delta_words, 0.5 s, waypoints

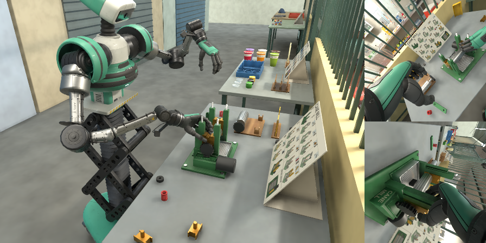R 97 574 1010, 78 54 -33, 33 9 94, 42, tips 15 18 124, 21 76 125, 4 75 126, -12 71 121, -27 74 109. L 125 370 1321, 0 100 -1, -76 0 65, 62, tips 15 -8 124, 21 -86 126, 4 -85 126, -12 -86 122, -28 -90 109. Base. Camera 706, 0 44 90, 100 1 0

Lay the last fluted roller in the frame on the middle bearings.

R left 8 up 4 away 3 tipaway 0 open 2t500500500i500501500m500501500r500504501l500503500 L right 6 down 7 away 1 tipaway 0 open 1t500501500i500500500m500499500r500499500l500499499 B500500500
